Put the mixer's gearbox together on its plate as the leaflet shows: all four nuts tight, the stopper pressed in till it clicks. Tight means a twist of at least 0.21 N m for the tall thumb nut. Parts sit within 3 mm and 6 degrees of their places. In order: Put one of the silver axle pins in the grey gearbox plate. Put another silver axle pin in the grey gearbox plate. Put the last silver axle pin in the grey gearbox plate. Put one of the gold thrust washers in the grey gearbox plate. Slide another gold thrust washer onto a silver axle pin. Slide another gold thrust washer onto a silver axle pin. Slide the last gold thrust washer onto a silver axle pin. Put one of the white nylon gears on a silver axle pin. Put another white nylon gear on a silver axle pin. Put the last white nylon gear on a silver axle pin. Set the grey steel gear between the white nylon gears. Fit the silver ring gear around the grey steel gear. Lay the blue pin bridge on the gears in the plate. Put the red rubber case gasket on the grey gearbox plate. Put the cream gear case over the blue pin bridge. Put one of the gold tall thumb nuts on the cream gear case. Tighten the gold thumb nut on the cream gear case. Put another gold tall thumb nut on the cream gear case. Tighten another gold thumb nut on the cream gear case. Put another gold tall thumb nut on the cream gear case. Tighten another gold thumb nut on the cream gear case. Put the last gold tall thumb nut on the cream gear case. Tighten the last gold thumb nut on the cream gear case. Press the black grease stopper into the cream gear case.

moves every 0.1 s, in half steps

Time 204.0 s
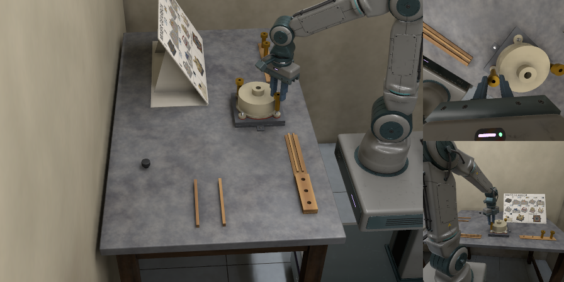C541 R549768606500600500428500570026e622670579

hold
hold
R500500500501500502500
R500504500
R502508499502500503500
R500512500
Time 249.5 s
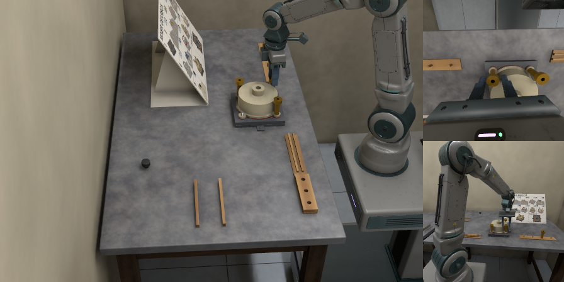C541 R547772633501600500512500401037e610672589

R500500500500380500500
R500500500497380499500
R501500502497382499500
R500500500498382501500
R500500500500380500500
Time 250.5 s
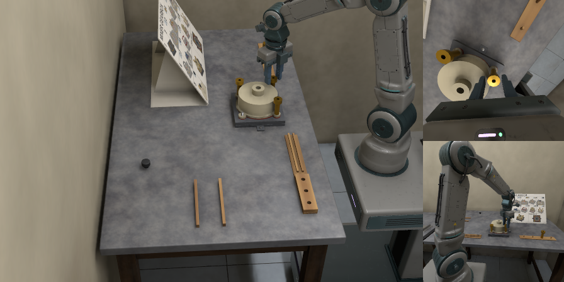C541 R547772633501600500574500567037e611672590

R500500500500380500500
R500500500500380500500
R500500500499380498500
R501500502499382498500
R500500500498382501500
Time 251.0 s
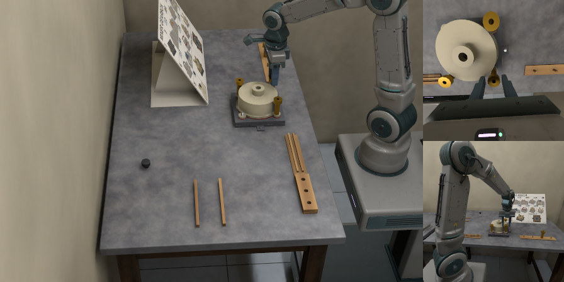C541 R547772634501600500480500598037e611672591

R500500500498380501500
R500500500500380500500e508500509
R500500500500380500500
R501500502499382498500
R499500498499382498500
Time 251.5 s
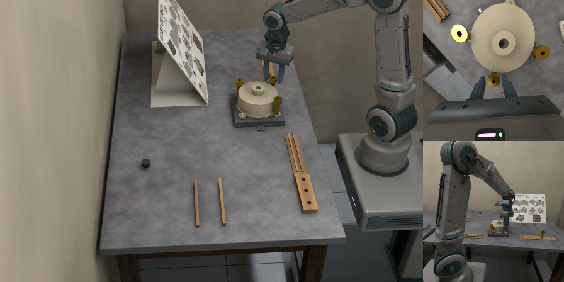C541 R547772634501600500405501532037e613672592

R499500498498380501500
R502500499498380501500
R501498502498388501500
R498500501500428500500
R500500500500470500500
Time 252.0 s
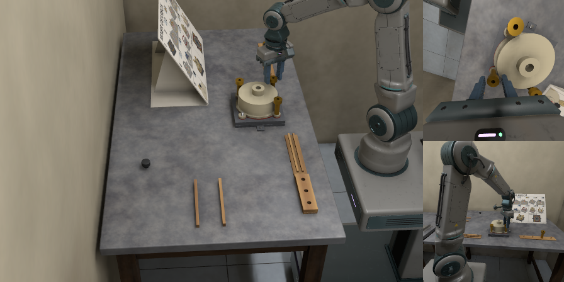C541 R547772634501600500413501451037e613672593

hold
hold
hold
R500500500500510500464
R500500500500526500500
R500500500500562500500
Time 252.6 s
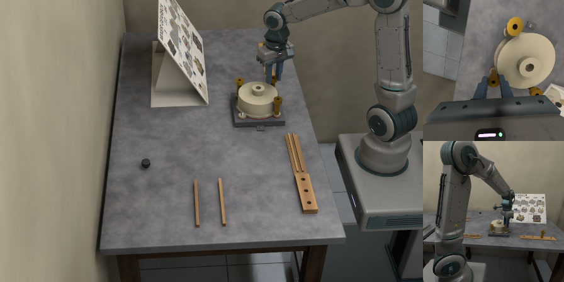C541 R547772634501600500410501457026e613672593

R500500500502594499500
R500500500502614499500
R500500500502614499500
R500500500502590499500
R500500500502560499500
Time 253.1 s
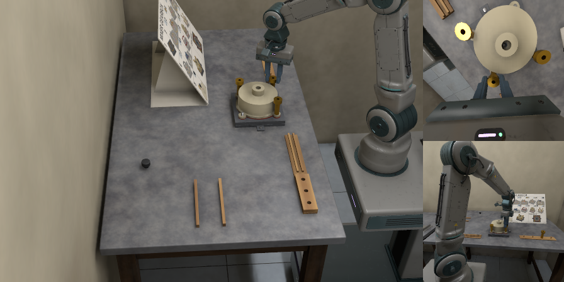C541 R547772633501600500408501540026e612672592

R500500500502544499500
R500500500500540500500
R502500499500538500500
R502500499502544499500
R502500499502570499500
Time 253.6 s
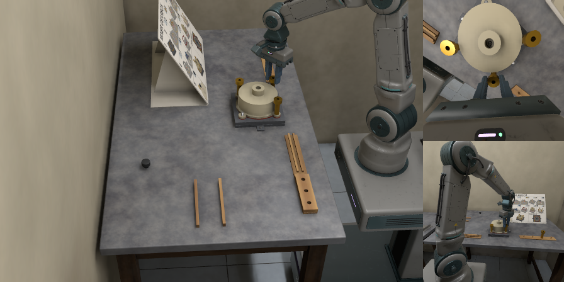C541 R547772634501600500429501571026e612672592

R502500499503598501500
R502500499503614501500
R502500499502620499500
R502500499502620499500
R503500498502620499500
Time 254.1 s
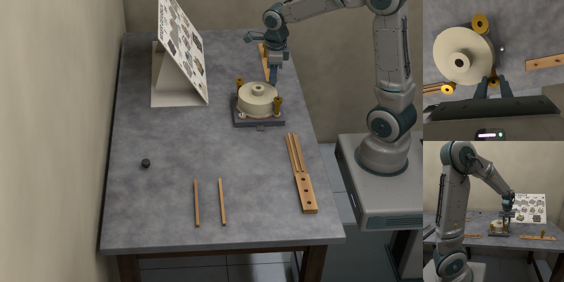C541 R547772634501600500516500599026e611672591

R503500498502620499500
R502500496502620499500
R502500496502620499500
R502500496502620499500
R502500496502618499500
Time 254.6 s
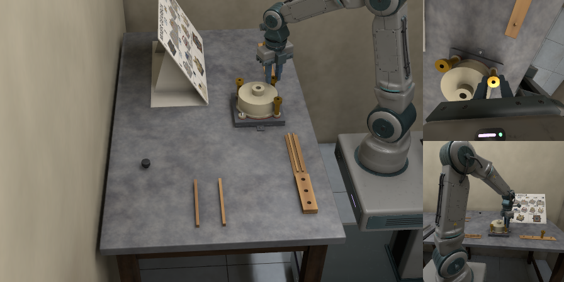C541 R547772634501600500593500535026e611672590

R501500497502618499500e503500501
R500500496502620499500
R500500496500620500500
R500500496502620499500
R500500496502620499500
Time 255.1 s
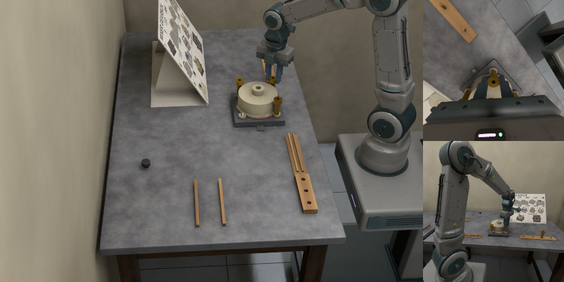C541 R547772634501600500578499438026e611672589

R498500497500620500500
R498500497501618502500
R498500497503618501500
R498500497503612501500
R499500498503574501500
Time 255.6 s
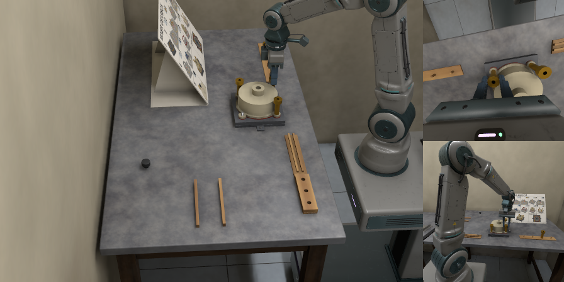C541 R547772634501600500497500400026e610672588

hold
R497500499500506500500
R497500499500500500500
hold
R500500500500500500500
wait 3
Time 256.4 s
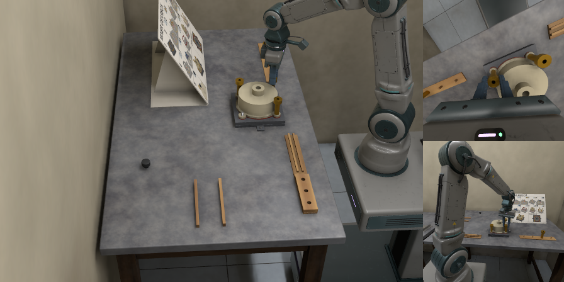C541 R547772634501600500473500404026e610672588

R499500498500488500511
R497500499500472500500
R497500499500438500500
R500500500500404500500
R500498500500384500500
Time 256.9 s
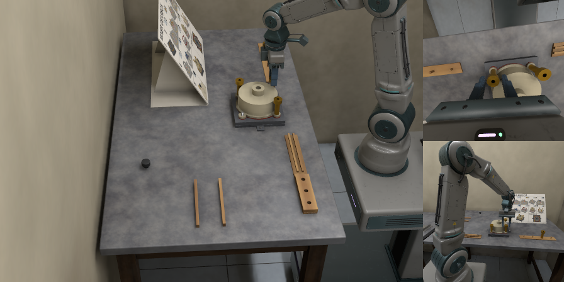C541 R547772634501600500513500401037e610672588

R500498500498382501500
R500500500497382499500
R500500500499380498500
R500500500500380500500
R500500500498380501500
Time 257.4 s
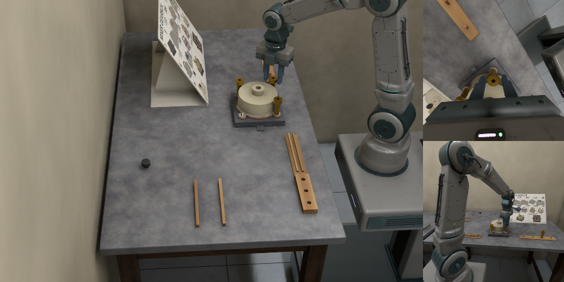C541 R547772634501600500592499461037e610672589

R500500500497382499500
R500500500499382498500
R500500500500380500500
R502500499498380501500
R500500500497380499500
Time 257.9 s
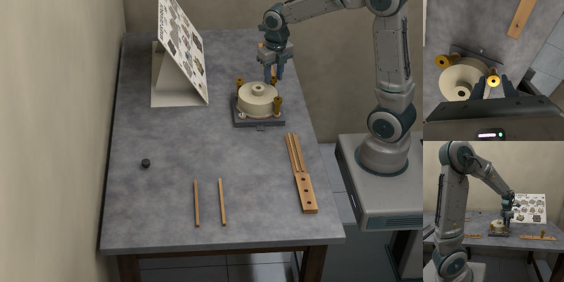C541 R547772634501600500581500559037e611672590

R500500500499380498500
R500500500500380500500
R500500500500382500500
R500500500500382500500
R500500500499380498500
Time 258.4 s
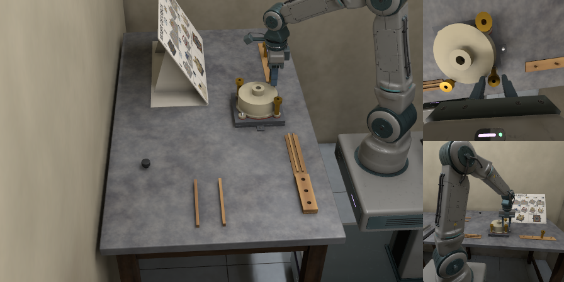C541 R547772634501600500490500599037e611672590

R500500500497380499500
R500500500497380499500
R500500500498382501500e508500509
R500500500500382500500
R501500502500382500500
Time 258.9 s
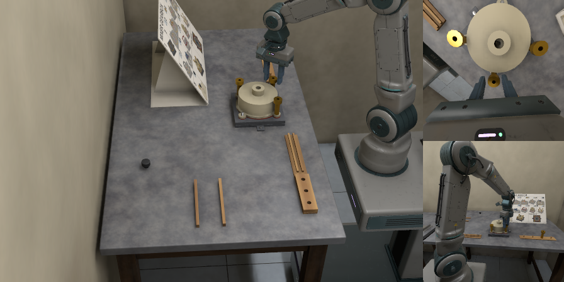C541 R547772634501600500409501542037e612672592

R500500500500380500500
R500500500498380501500
R500500500498388501500
R500500500499426498500
hold
